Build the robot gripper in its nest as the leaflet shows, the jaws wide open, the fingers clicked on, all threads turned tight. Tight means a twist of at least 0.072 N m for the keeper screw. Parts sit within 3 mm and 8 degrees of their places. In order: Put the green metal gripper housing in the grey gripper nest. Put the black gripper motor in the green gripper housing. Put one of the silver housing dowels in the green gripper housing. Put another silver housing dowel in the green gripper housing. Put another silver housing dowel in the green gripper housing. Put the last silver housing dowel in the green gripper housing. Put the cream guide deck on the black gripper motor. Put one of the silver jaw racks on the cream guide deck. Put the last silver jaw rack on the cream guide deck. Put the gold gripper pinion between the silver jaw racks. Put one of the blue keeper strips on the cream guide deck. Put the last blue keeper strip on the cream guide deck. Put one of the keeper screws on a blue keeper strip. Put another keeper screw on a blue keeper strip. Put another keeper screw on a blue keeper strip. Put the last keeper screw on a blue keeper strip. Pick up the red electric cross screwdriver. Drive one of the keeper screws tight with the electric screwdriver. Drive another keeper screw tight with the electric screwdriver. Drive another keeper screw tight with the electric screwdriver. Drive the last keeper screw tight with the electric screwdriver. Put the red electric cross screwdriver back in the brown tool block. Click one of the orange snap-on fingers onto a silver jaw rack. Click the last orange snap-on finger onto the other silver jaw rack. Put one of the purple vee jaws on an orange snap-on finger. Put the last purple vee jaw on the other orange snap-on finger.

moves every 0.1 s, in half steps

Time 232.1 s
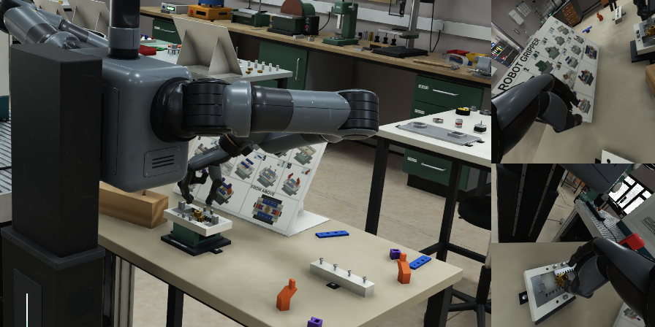C517 R484653674496600498400496502029t517524623i526570625m506569625r487540567e561580613 L457644755500600499400500506019t517471623i525436625m506436625r487459567e360559725

hold
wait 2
Rt500499500i500501500
Rt500492502i501510502m500493496
Rt499479502i502523502m500479478
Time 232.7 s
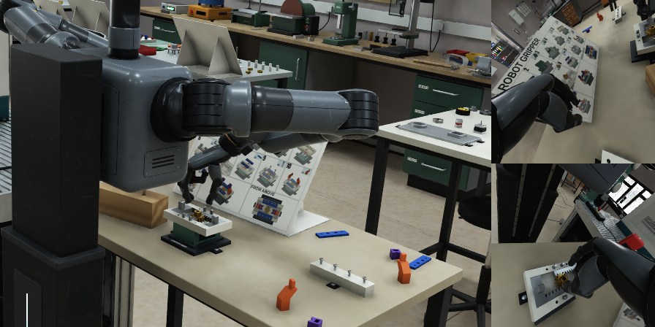C517 R484653675496600498400496502034t517520624i526575626m506565622r487540567e561580613 L457644755500600499400500506019t517471623i525436625m506436625r487459567e360559725

Rt500470500i503530500m500476462
Rt500471497i502526497m500486460
Rm500496475
Rm500498490
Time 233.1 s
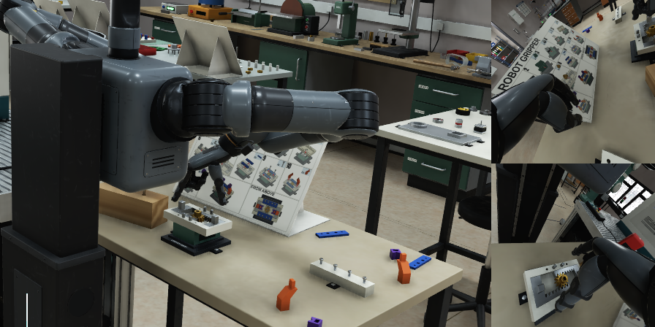C517 R484653675496600498400496502069t517489622i529604624m506545580r487540567e561580613 L457644755500600499400500506019t517471623i525436625m506436625r487459567e360559725

Rm500499494
Rm500499496
hold
hold
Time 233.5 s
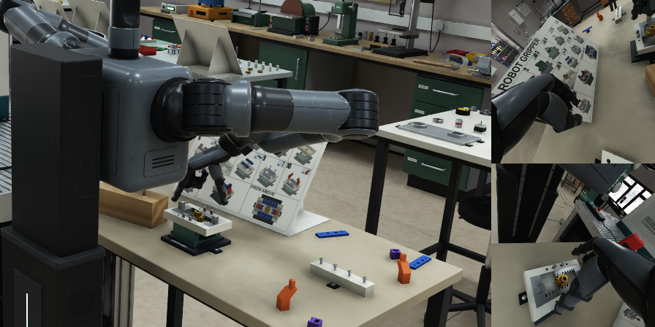C517 R484653675496600498400496502070t517487622i529604624m506544575r487540567e561580613 L457644755500600499400500506019t517471623i525436625m506436625r487459567e360559725

R506490501500506500500t500511502i499495501 L507498493500504500500
R514480501500512500500t500516501i499489501 L515500483500508500500
R533480502500526500500t500517497i499489500 L533510468500516500500
R551486501500540500500t500512493i499492499 L548522453500524500500
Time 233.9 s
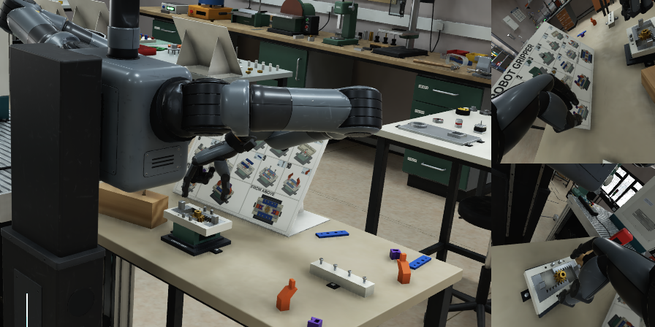C517 R488649675496600498401496517047t517504622i528592625m506544575r487540567e562578608 L462645751500600499401500515019t517471623i525436625m506436625r487459567e363560727

R572494491500550500500t500511486i499493493 L561530442500530500500e553508547
R585502478500556498500t500511487i499489487 L565536435500534500500
R593508465500556498500t500511491i499488485 L567540433502536500500
R598510458500554498500i499490489 L563544432500534500500
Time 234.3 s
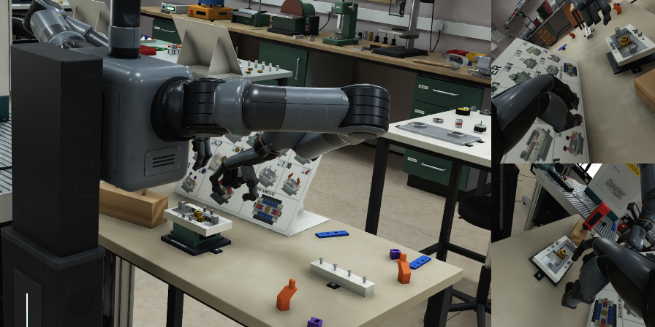C517 R507650670496600500416497555027t517518608i527578611m506544575r487540567e560573587 L476654737499600499408499540019t517471623i525436625m506436625r487459567e376563738

R597514454500550498500t500503499i499491495 L563542434500534500500
R597516452500546500500t501503500i500497499 L565542435500534498500
R597518452500542500500t501500500 L565544435500534498500e589530533
R600518455500540498500t500503499i500499499m500500499r500500499 L563544436500534500500e592532526
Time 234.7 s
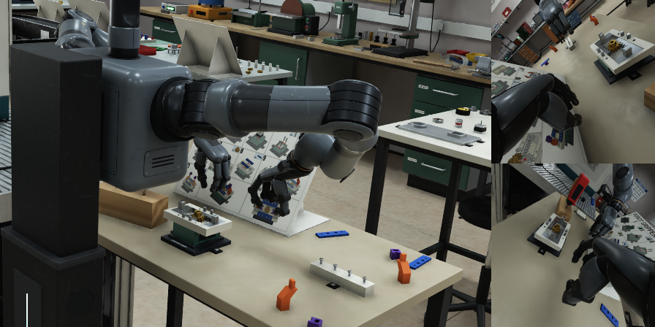C517 R528653660497600501440497580022t518520608i526573609m506544575r487540567e552568566 L490663723499600499421500562019t517471623i525436625m506436625r487459567e394569747

R601520463500538498500t500499500i500498500r500500501 L558542441500530500500e589534518
R603524475498536498500t500500499r500500499 L548538451500526498500
R601528498498534498500t500504499i499495499m500500498r500500498 L533530468500518498500
R596528523500530498500t500501500i500499500m500500501r500500499 L517520483500510500500
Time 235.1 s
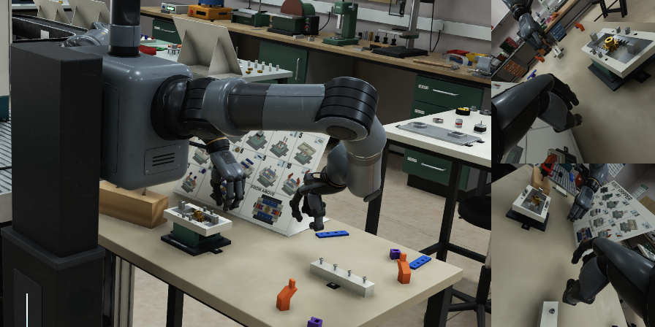C517 R550659657497600500463499593018t518522607i526569608m506544574r487540565e549567561 L499670713499600499433500574019t517471623i525436625m506436625r487459567e410576749

R581526554500524498500t500505500i500496499m500500499r500500499 L507510495
R563526580500520498500t500499501i500502501m500500501r500500502
R544526598500514498500
R529524604500508498500m500500501
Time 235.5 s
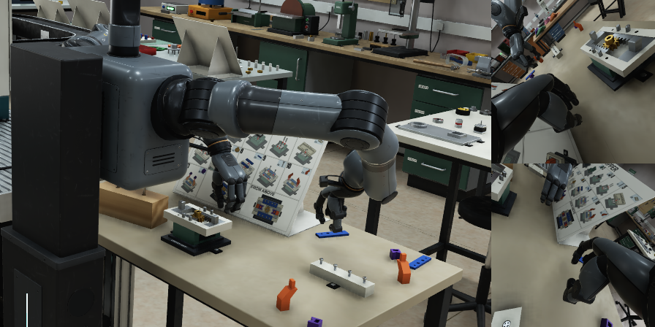C517 R563665674498600500475500597018t517523608i526570609m506544574r487540567e557574574 L499671713499600499434500575019t517471623i525436625m506436625r487459567e412577749

R518524609500504498500 L498500500
R510524608t500499500
R502524601502502498500
R499526586
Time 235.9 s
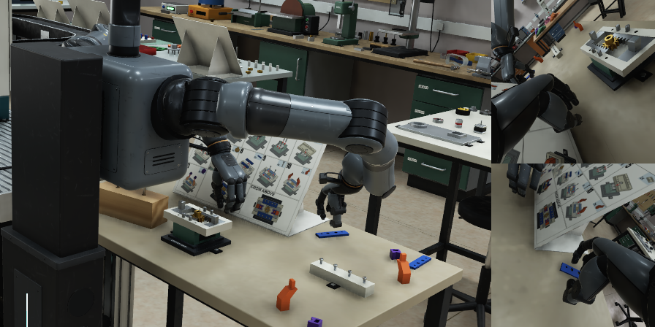C517 R566671696498600500477500597019t517522608i526571609m506544575r487540567e562582594 L499671713499600499434500575019t517471623i525436625m506436625r487459567e412577749

R499524559
R498520533500500498500
R496512513
hold
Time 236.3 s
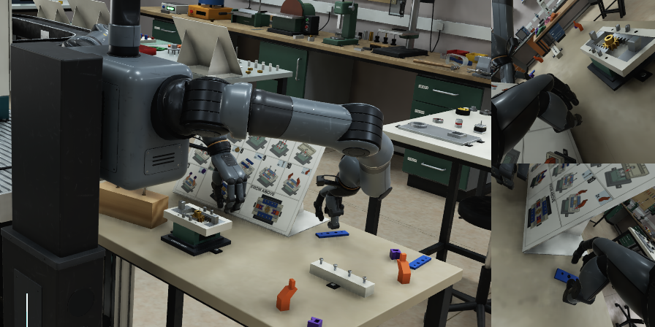C517 R566674702499600499477501597019t517522608i526571609m506544575r487540567e562586603 L499671713499600499434500575019t517471623i525436625m506436625r487459567e412577749

hold
R498498502
hold
R498504502
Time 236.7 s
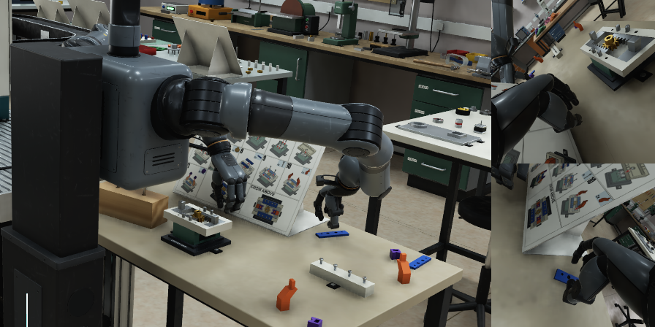C517 R566674702499600499477500597019t517522608i526571609m506544575r487540567e562586603 L499671713499600499434500575019t517471623i525436625m506436625r487459567e412577749

R498512500
R498520500
R500528500
R500530500
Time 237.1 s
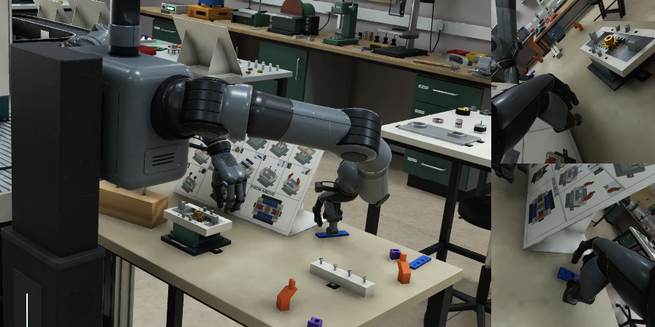C517 R565678702499600499477500597019t517522608i526571609m506544575r487540567e561589604 L499671713499600499434500575019t517471623i525436625m506436625r487459567e412577749

R500524500
R500516500
R500510500
R500508500
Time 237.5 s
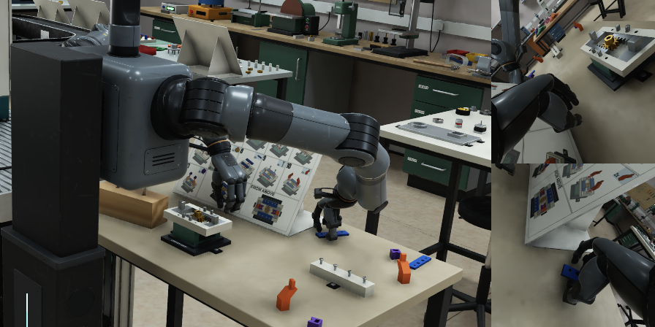C517 R565682702499600499477500597019t517522608i526571609m506544575r487540567e561591605 L499671713499600499434500575019t517471623i525436625m506436625r487459567e412577749

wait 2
Rt500503500i500498500
Rt500505500i500495500
hold
Ri500496500
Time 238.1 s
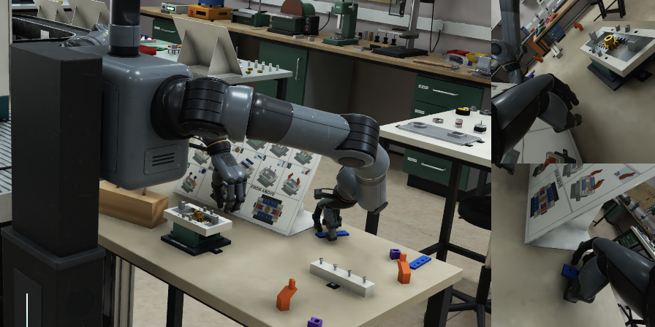C517 R565683702499600499477500597014t517525607i526567609m506544575r487540567e561592605 L499671713499600499434500575019t517471623i525436625m506436625r487459567e412577749

Rt500502500i500496500
Ri500496500
Rt500502500i500496500
Rt500503500i500496500
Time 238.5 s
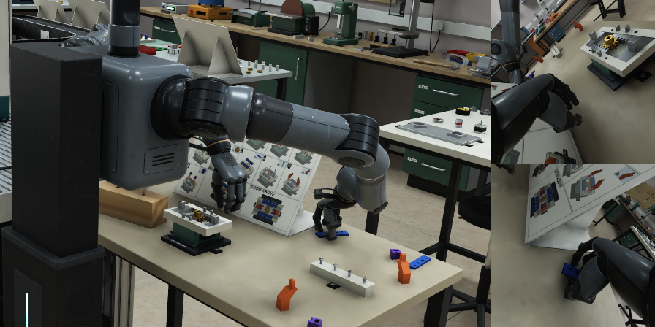C517 R565683702499600499477500597010t518527607i525563609m506544575r487540567e561592605 L499671713499600499434500575019t517471623i525436625m506436625r487459567e412577749

Rt500501499i500498499
Rt501507497i500493496m500500498r500500497
Rt501513494i499488493m500500497
Rt502516494i499486493r500500497
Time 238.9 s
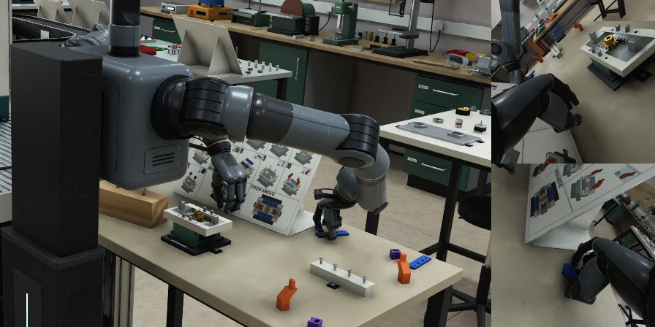C517 R565683702499600499477500597008t517528607i525562608m506544573r487540565e561592605 L499671713499600499434500575019t517471623i525436625m506436625r487459567e412577749

Rt502516494i499485492m500500497r500500497
R500498500m500500497r500500497
R500492500t503516493m500500497r500500497
R500484500m500500497r500500497
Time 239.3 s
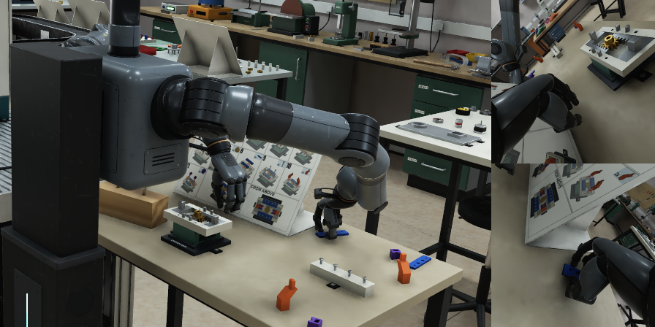C517 R565682702499600499477500597008t517529607i525561609m506544570r487540562e561591605 L499671713499600499434500575019t517471623i525436625m506436625r487459567e412577749

R500476500
R500482498m500500497r500501497
hold
Ri499484491m500500497r500501498
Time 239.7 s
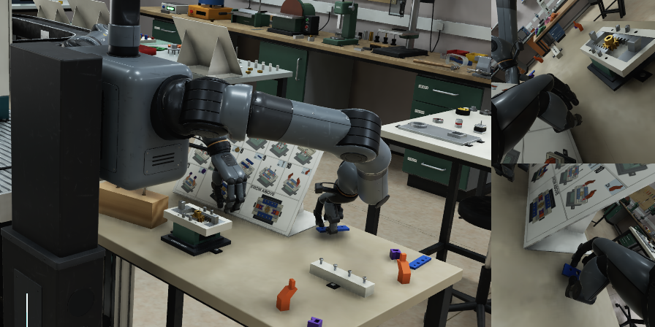C517 R565679702499600499477500597007t517529607i525561609m506544566r487541558e561589604 L499671713499600499434500575019t517471623i525436625m506436625r487459567e412577749

hold
R500498500
R499490492m500501498r500501499
R500482480
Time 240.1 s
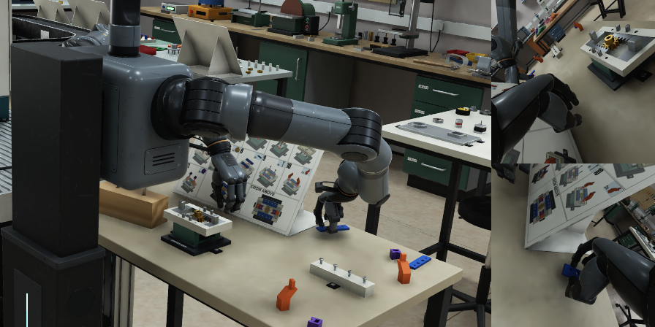C517 R565678702499600499477500597008t517529607i525561609m506544564r487542557e561588603 L499671713499600499434500575019t517471623i525436625m506436625r487459567e412577749

R502476453
R503472428
R502470408500498500500
R497472395500496500500
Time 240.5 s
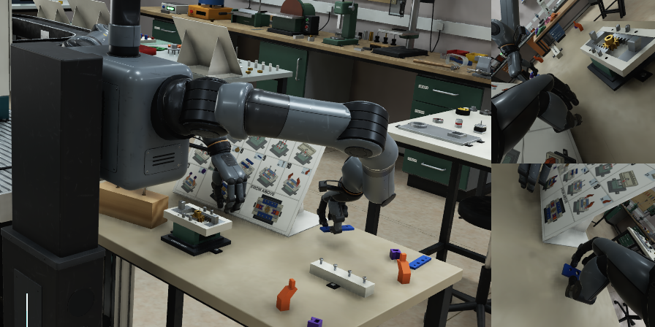C517 R566672685500600500476500597008t517529607i525561609m506545563r486542556e561582590 L499671713499600499434500575019t517471623i525436625m506436625r487459567e412577749

R489472394500492500500
R481474396500490500500
R468474400500484502500
R453472409500478502500
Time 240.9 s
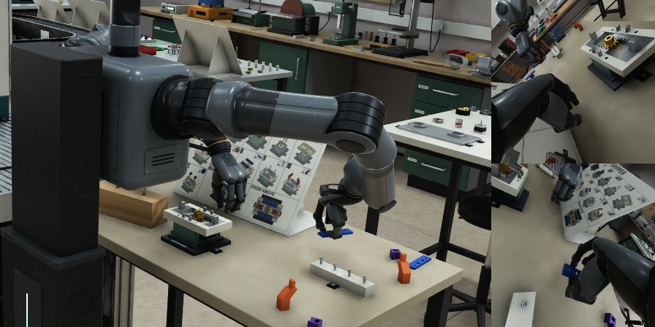C517 R560666663500600501468499595008t517529607i525561609m506545563r486542556e555574570 L499671713499600499434500575019t517471623i525436625m506436625r487459567e412577749

R432470427498468500500
R413470449498460500500
R402472477500454502500
R396476501500448502500
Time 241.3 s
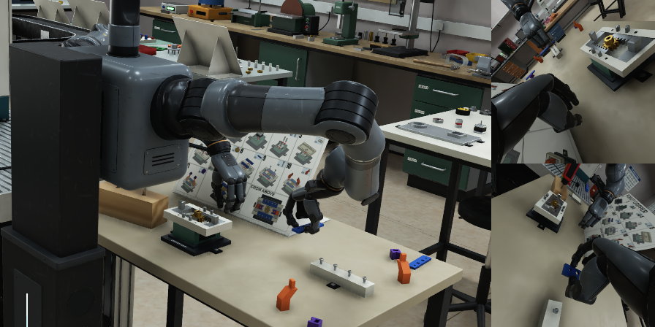C517 R545660654500600501445499584008t517529607i525561609m506545563r486542556e549568561 L499671713499600499434500575019t517471623i525436625m506436625r487459567e412577749

R395478517498444500500
R395480527498444500500
R401480534500442502500e536518563
R405482536500442502500
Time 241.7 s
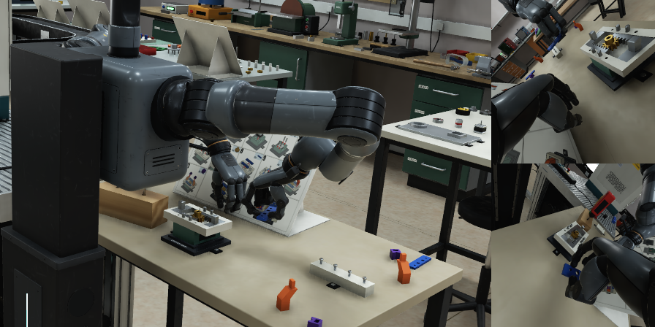C517 R520655659500600501413499549008t517529607i525561609m506545563r486542556e554571570 L499671713499600499434500575019t517471623i525436625m506436625r487459567e412578749

R411484535500442500500
R414486530500442500500
R421488525500442502500
R427490521498444502500
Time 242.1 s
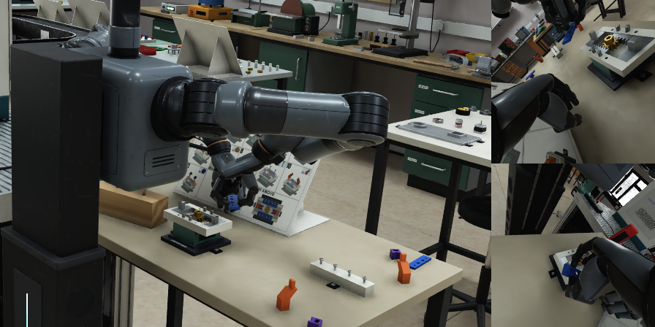C517 R502653665499600501400499507008t517529607i525561609m506545563r486542556e561577589 L499671713499600499434500575019t517471623i525436625m506436625r487459567e411578749

R430492517500444500500
R433494512500442500500
R440498507500442500500
R445500500500444502500
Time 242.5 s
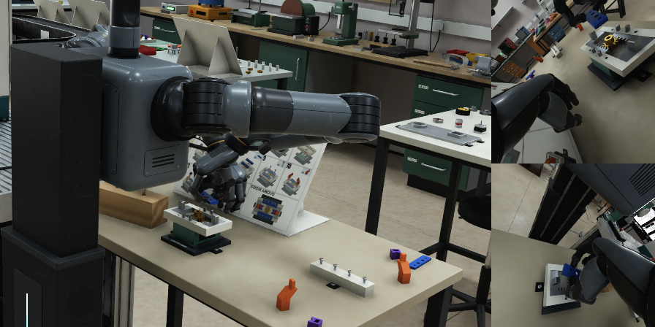C517 R489652667499600500406499465008t517529607i525561609m506545563r486542556e561581610 L499671713499600499434500575019t517471623i525436625m506436625r487459567e411578749

R452508494500448502500
R460518491500454500500
R477528494500472500500
R489532498500488500500e492508524
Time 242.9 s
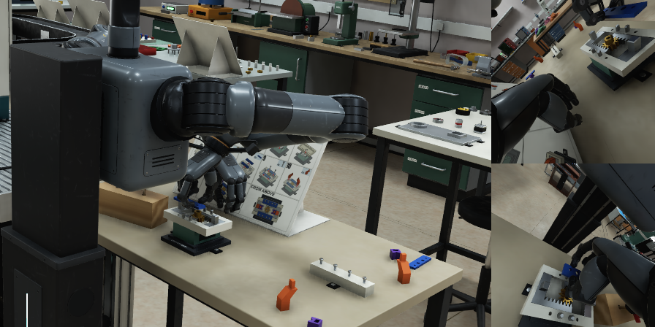C517 R482656666498600500420498440008t517529607i525561609m506545563r486542556e558585624 L499671713499600499434500575019t517471623i525436625m506436625r487459567e411578749

R498530498e496506511 Le500494500
R502522498e498508502
R502512498e500508498
R500504500
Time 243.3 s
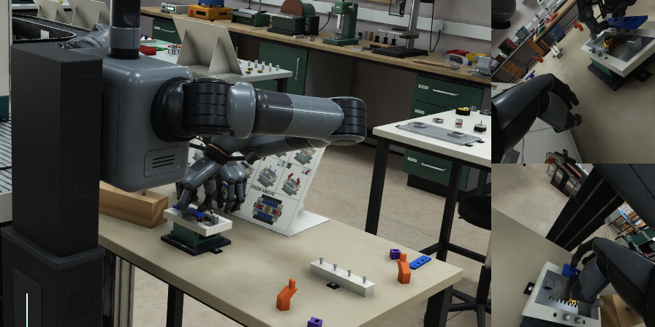C517 R482660666498600500420498440008t517529607i525561609m506545563r486542556e557587625 L499671713499600499434500575019t517471623i525436625m506436625r487459567e412577749

hold
hold
R498502500t505516493i499484489
R500506500
R500506498
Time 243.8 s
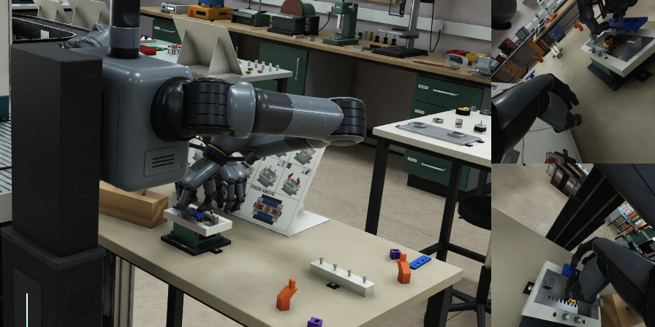C517 R481661666498600500420498440008t517529608i525561609m506545563r486542556e557587626 L499671713499600499434500575019t517471623i525436625m506436625r487459567e412577749

R500504498
R500504500
R500506500
R500506500
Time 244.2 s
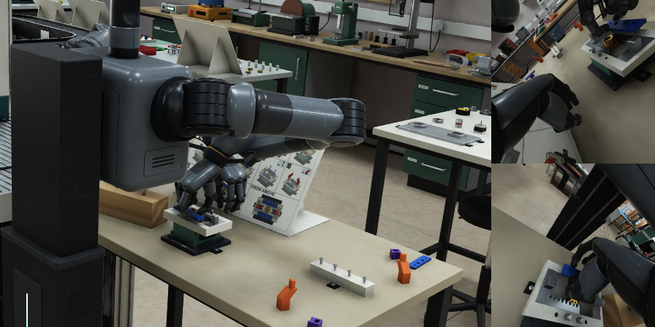C517 R482662666498600500420498440008t518529608i525561609m506545563r486542556e557588626 L499671713499600499434500575019t517471623i525436625m506436625r487459567e412577749

R500504500
hold
hold
hold
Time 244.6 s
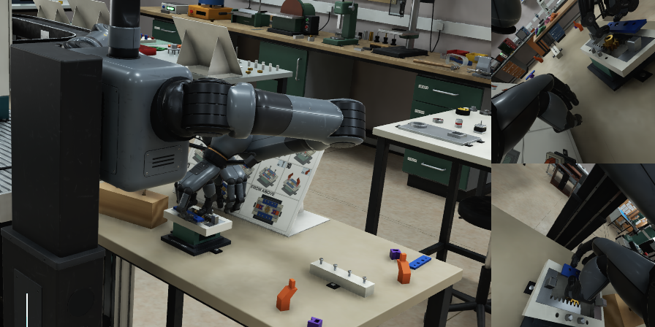C517 R481663666498600500420498440008t518529608i525561609m506545563r486542556e557588626 L499671713499600499434500575019t517471623i525436625m506436625r487459567e412577749

R500506500
R500512500
R500512500
hold
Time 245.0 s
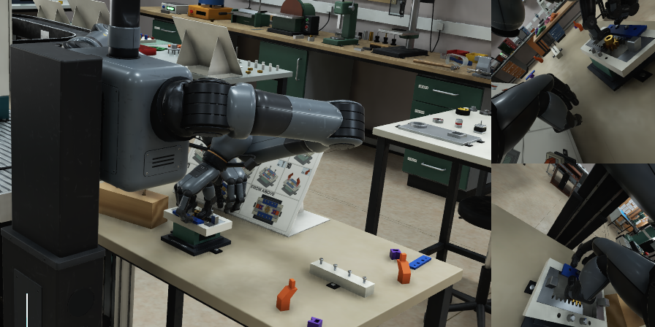C517 R481664666498600500420498440008t518529608i525561609m506545563r486542556e557589626 L499671713499600499434500575019t517471623i525436625m506436625r487459567e412577749

R500506500
hold
hold
hold
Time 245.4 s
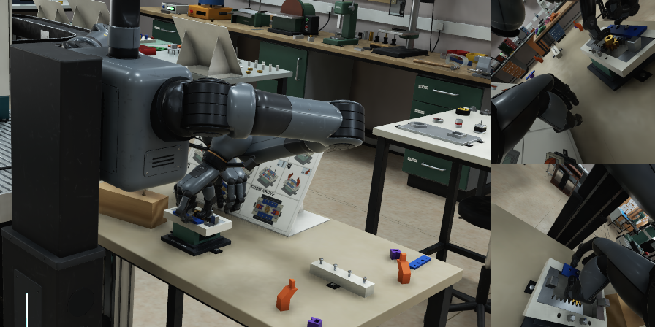C517 R481664666498600500420499440008t518529608i525561609m506545563r486542556e557589626 L499671713499600499434500575019t517471623i525436625m506436625r487459567e412577749

hold
Rt502513495i499488493
Rt501504499i500496498
Rt500499500i500501500
Rt500498500
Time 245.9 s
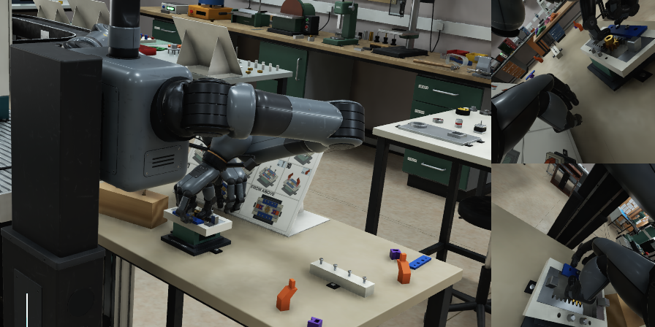C517 R481665666498600500420499440008t518529607i525562609m506545563r486542556e557589626 L499671713499600499434500575019t517471623i525436625m506436625r487459567e412577749

Rt500497500i500502500
Rt500497500i500503500
Rt500494501i501507500m500500502r500499502
Rt500496500m500500506r500499505
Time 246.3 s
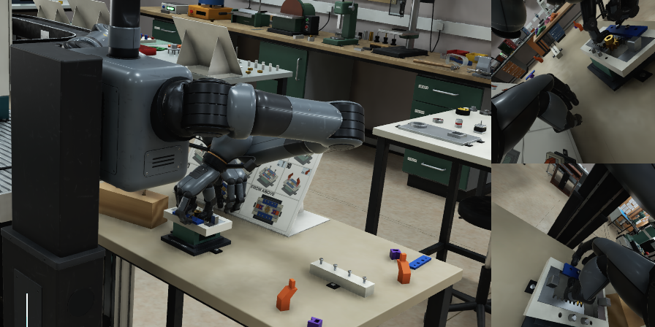C517 R481665666498600500420498440014t517525607i526565609m506545563r486542557e557590626 L499671713499600499434500575019t517471623i525436625m506436625r487459567e412577749

R500500500t500499500i500504500r500499505
Rm500500506r500499506
Rm500500505r500499505
R500492500m500499505r500499505
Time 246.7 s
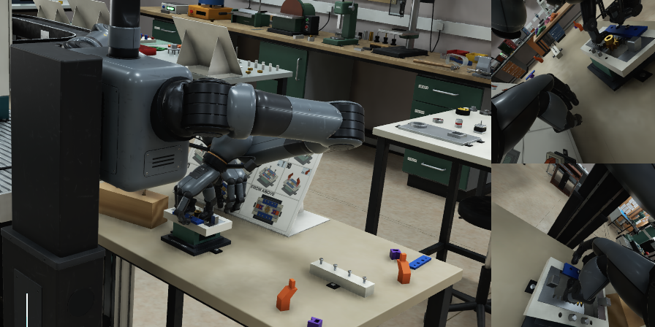C517 R481665666498600500420498440018t518523607i526569609m506545570r487541563e557590626 L499671713499600499434500575019t517471623i525436625m506436625r487459567e412577749

R500482500m500499504
R500466500
R500456500
R500468498
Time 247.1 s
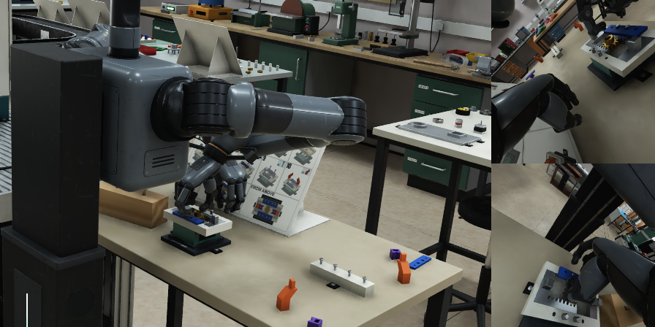C517 R482659666498600500420499440017t518524607i526569609m506544574r487540567e558586625 L499671713499600499434500575019t517471623i525436625m506436625r487459567e412577749

hold
R500498500
hold
hold
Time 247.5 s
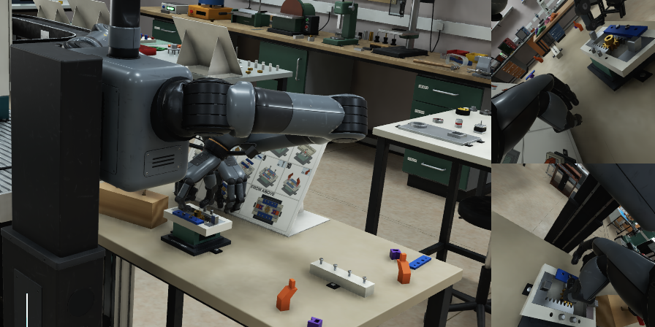C517 R482657666498600500420498440017t518524607i526569609m506544574r487540567e558586625 L499671713499600499434500575019t517471623i525436625m506436625r487459567e412577749

hold
R510498500500496502500t500498500i500502500
R527496501500492502500
R553498502500484500500
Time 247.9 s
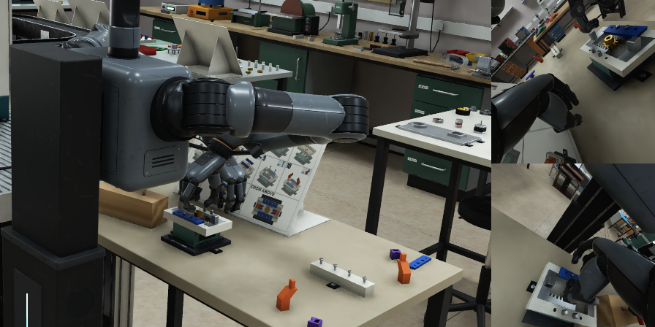C517 R485657666497600500423498436019t517522607i526571609m506544574r487540567e558585624 L499671713499600499434500575019t517471623i525436625m506436625r487459567e412577749

R578502504500474498500
R596506505500468498500
R605508505500466498500
R609510505500464498500
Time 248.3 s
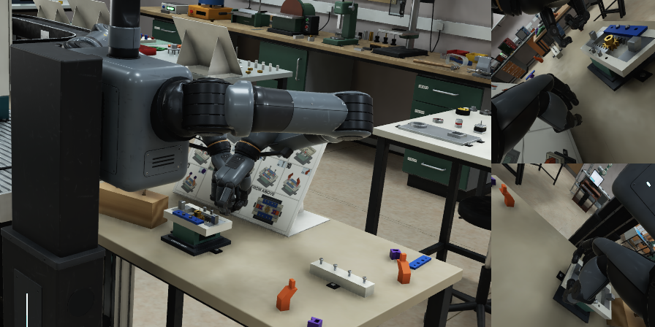C517 R506658667498600500440498420019t518522607i526571609m506544574r487540567e559583620 L499671713499600499434500575019t517471623i525436625m506436625r487459567e412577749

R611512504500462498500
R611512504500464498500
R609512505500464498500
R609512505500464498500
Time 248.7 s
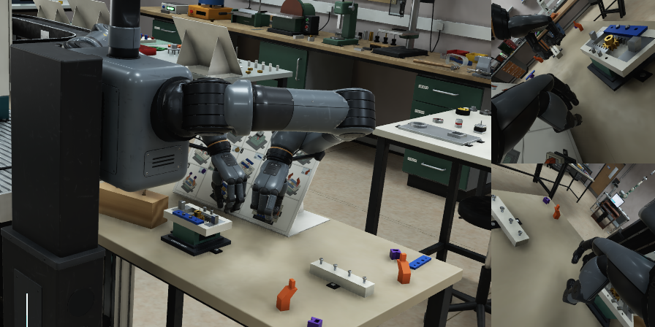C517 R527660668497600500460499408019t518522607i526571609m506544574r487540567e560581618 L499671713499600499434500575019t517471623i525436625m506436625r487459567e412577749

R609512505500462498500
R609512505500462498500
R609512505501464496500
R609512505501464496500
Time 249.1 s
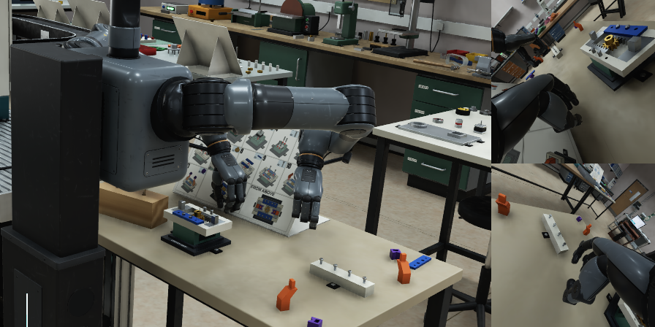C517 R553663669498600500489499401019t518522607i526571609m506544574r487540567e560579618 L499671713499600499434500575019t517471623i525436625m506436625r487459567e412577749

R609514505500462498500
R611514504500462498500e496488513
R609514507502464498500e497492515
R609512507502464498500
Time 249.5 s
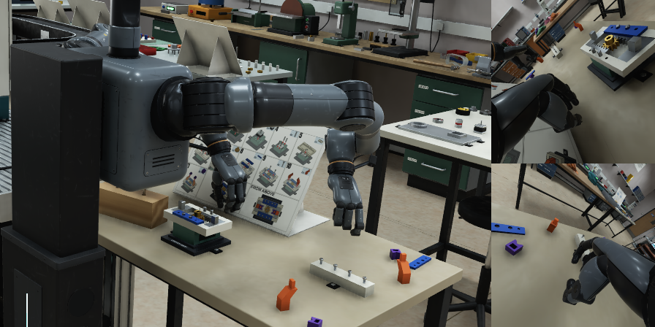C517 R577666671498600499516499401019t518522607i526571609m506544574r487540567e559578620 L499671713499600499434500575019t517471623i525436625m506436625r487459567e412577749

R609514505502462498500
R611514504502462498500
R611516504502462498500
R609516505501464496500
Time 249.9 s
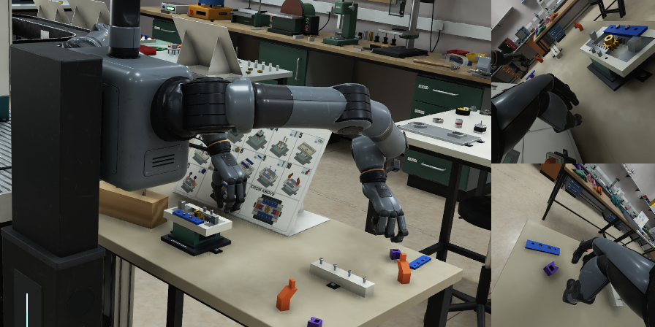C517 R600669671498600499542500409019t518522607i526571609m506544574r487540567e559580623 L499671713499600499434500575019t517471623i525436625m506436625r487459567e412577749

R607516505501464496500
R600516504502466498500
R588518504502470498500
R562516503502478498500
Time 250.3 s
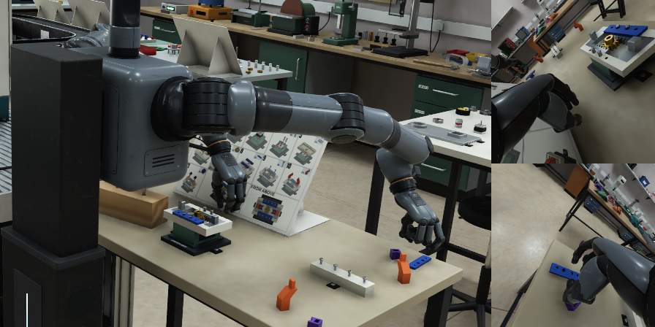C517 R620673672498600499561500421019t518522607i526571609m506544574r487540567e557586628 L499671713499600499434500575019t517471623i525436625m506436625r487459567e412577749

R537512503502486498500
R517506503
R504502501
R500500500500498498500
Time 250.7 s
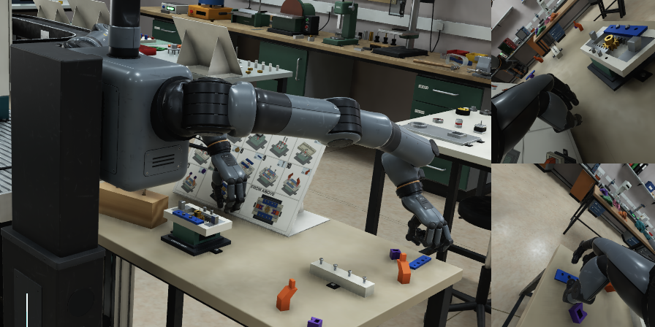C517 R623674673499600500565500424019t518522607i526571609m506544574r487540567e556589629 L499671713499600499434500575019t517471623i525436625m506436625r487459567e412577749

hold
R500502500
R500508500
R498516500
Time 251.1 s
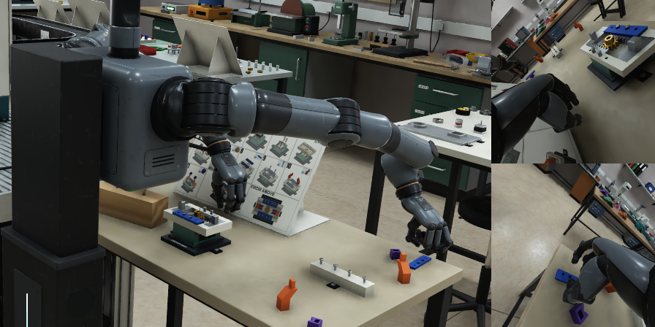C517 R623675673499600499565500424019t518522607i526571609m506544574r487540567e556589629 L499671713499600499434500575019t517471623i525436625m506436625r487459567e412577749

R498526500
R500532500
R500528500
R500518500
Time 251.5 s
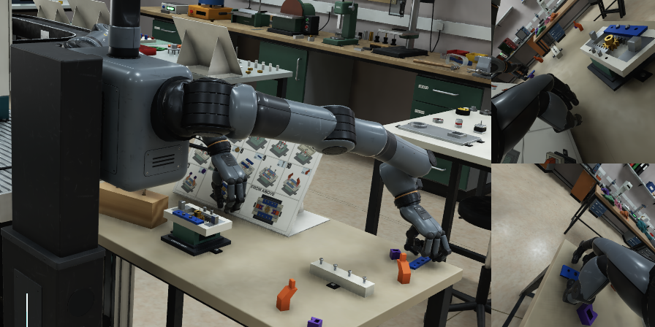C517 R623681673499600499565500424019t518522607i526571609m506544574r487540567e554594632 L499671713499600499434500575019t517471623i525436625m506436625r487459567e412577749

R500512500
R500510498
R500506500
hold
